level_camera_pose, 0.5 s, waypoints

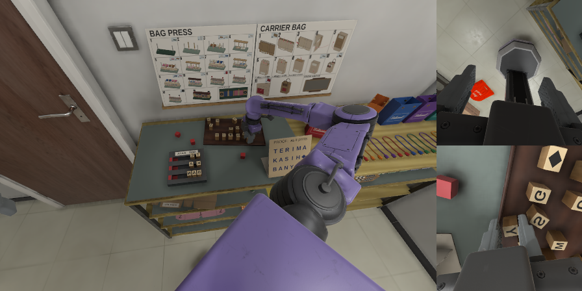R 156 638 563, 0 100 0, -36 0 93, 27. L -394 281 57, 0 100 0, 69 0 72, 94. Head -46 51. Camera 687, 0 78 63, 100 0 0
R539660391500600500464500593027 L401570264500600500569500572094 E500500

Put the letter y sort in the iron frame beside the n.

R539661391500600500463500593027
